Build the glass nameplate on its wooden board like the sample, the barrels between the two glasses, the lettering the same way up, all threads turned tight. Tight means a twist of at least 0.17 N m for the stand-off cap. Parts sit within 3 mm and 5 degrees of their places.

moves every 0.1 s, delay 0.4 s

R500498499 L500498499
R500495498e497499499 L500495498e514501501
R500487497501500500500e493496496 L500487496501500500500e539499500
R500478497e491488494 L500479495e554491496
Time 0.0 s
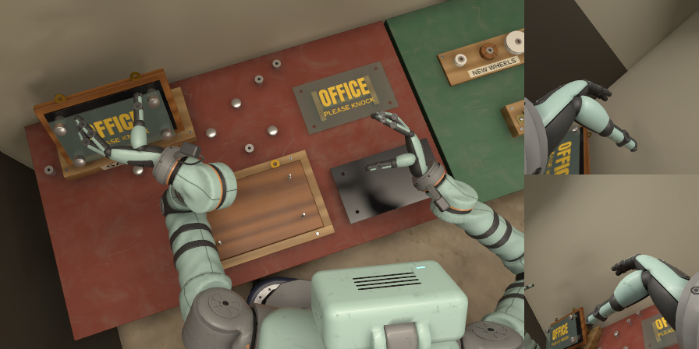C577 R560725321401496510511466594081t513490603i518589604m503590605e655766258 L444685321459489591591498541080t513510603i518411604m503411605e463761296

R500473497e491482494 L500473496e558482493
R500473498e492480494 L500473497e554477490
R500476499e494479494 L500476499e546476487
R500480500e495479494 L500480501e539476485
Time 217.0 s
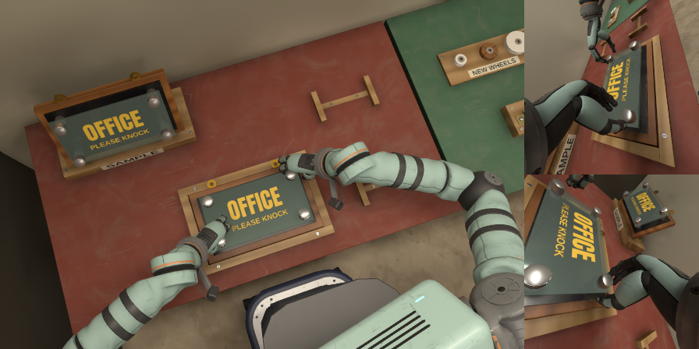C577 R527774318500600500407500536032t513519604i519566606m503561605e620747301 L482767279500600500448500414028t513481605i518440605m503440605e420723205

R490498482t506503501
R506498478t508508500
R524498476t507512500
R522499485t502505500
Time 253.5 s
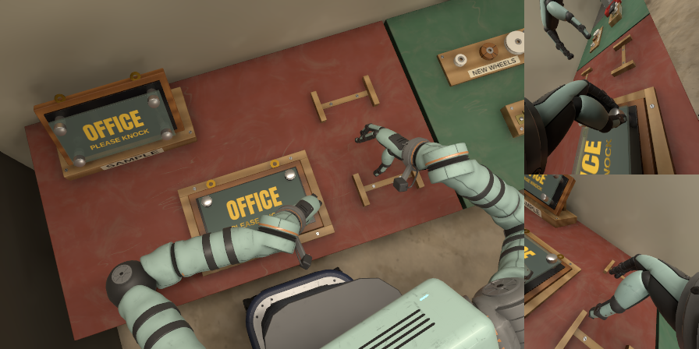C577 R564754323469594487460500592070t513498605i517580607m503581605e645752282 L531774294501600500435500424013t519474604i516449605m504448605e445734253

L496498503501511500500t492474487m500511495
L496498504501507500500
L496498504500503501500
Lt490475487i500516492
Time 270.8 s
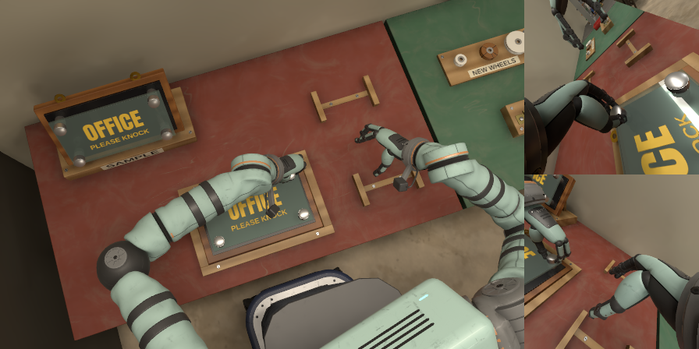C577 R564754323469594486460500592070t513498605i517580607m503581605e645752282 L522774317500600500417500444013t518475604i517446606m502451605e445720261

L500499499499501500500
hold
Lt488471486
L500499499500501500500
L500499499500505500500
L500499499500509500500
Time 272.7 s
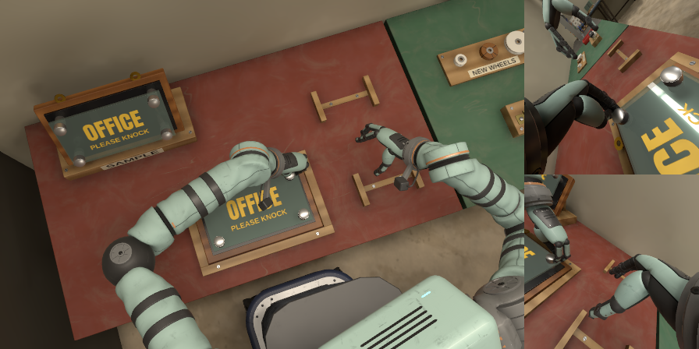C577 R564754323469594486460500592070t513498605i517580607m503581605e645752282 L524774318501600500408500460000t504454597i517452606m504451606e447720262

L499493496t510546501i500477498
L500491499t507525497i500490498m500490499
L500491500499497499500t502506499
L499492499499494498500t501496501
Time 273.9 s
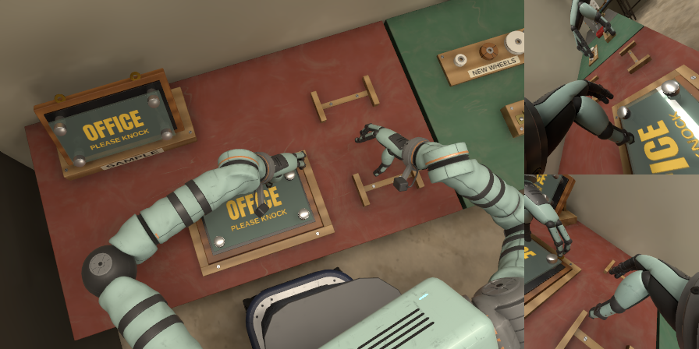C577 R564754323469594486460500592070t513498605i517580607m503581605e645752282 L518765314506600497418503443070t513502604i518419605m503419605e439715257

L470489478496483496500
L470489479496482496500
L471490479496482495500
L472489478496483495500
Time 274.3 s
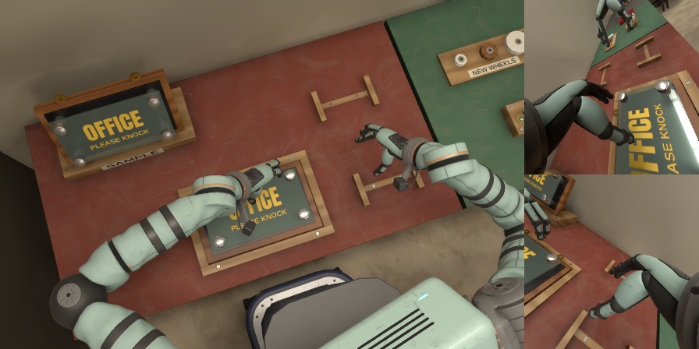C577 R564754323469594486460500592070t513498605i517580607m503581605e645752282 L507761306515599495437505422070t513502604i518419605m503419605e428712244

L471489478497483496500
L471490479497483496500
L474491481497484496500
L477492483497487496500
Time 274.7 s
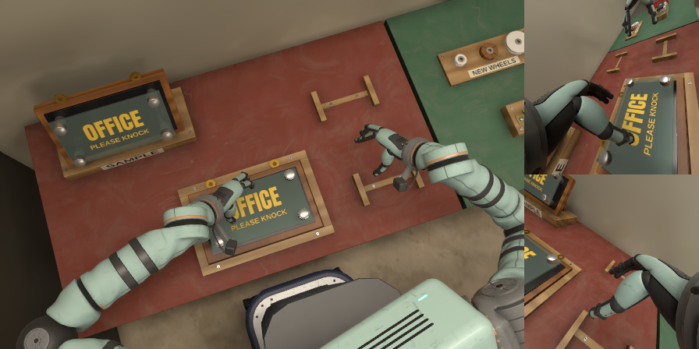C577 R563754323469594486460500592070t513498605i517580607m503581605e645752282 L493757296524597495461505408070t513502604i518419605m503419605e420705227

L483493487497490497500
L489495491498493498500
L495497495
hold
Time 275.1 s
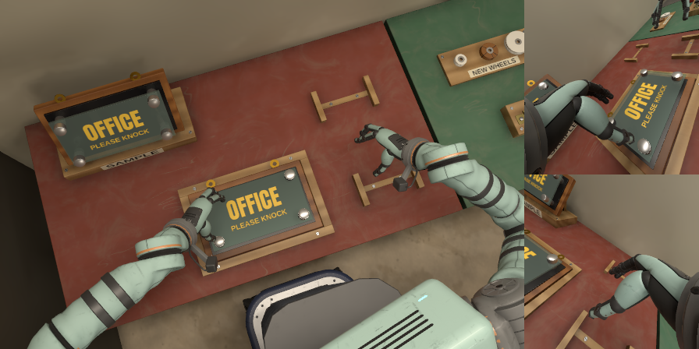C577 R563754323469594486460500592070t513498605i517580607m503581605e645752282 L481753287531595498487502401070t513502604i518419605m503419605e417696210

hold
hold
hold
hold
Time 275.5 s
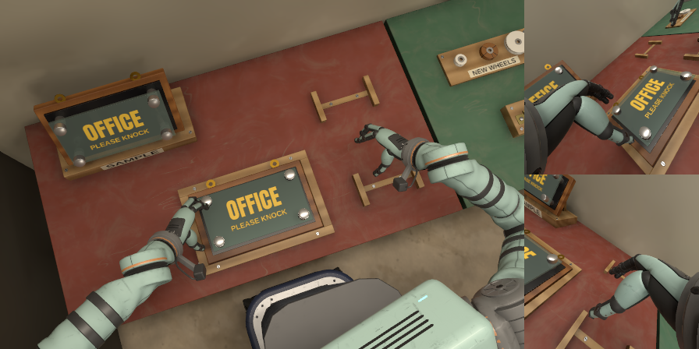C577 R563754323469594486460500592070t513498605i517580607m503581605e645752282 L475751283535594499498500400070t513502604i518419605m503419605e417690202

L501499500
hold
hold
hold
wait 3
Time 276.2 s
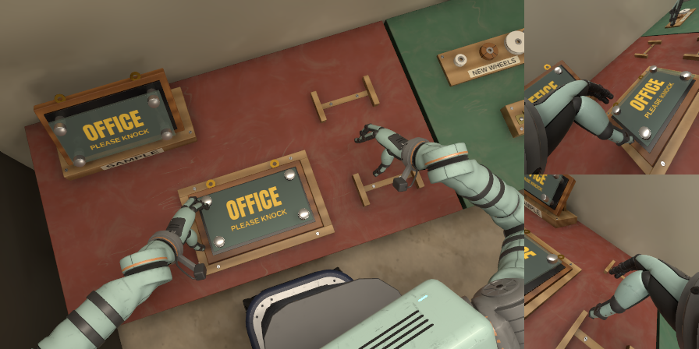C577 R563754323469594486460500592070t513498605i517580607m503581605e645752282 L476751283534594499497500400070t513502604i518419605m503419605e417691203

hold
hold
hold
hold
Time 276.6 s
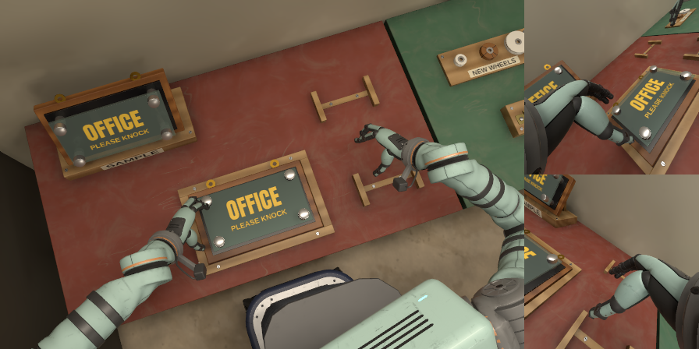C577 R563754323469594486460500592070t513498605i517580607m503581605e645752282 L476751283534594499497500400070t513502604i518419605m503419605e417691203

hold
hold
hold
hold
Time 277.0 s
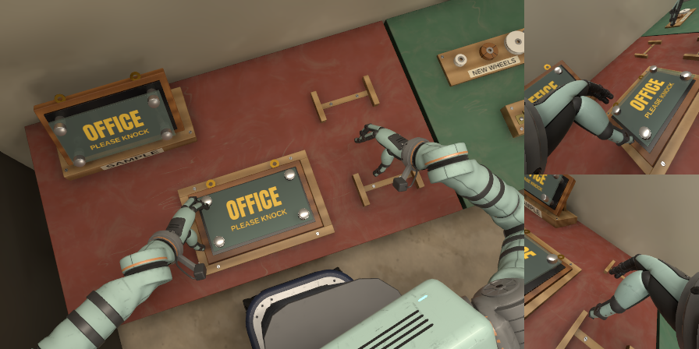C577 R563754323469594486460500592070t513498605i517580607m503581605e645752282 L476751283534594499497500400070t513502604i518419605m503419605e417691203

done
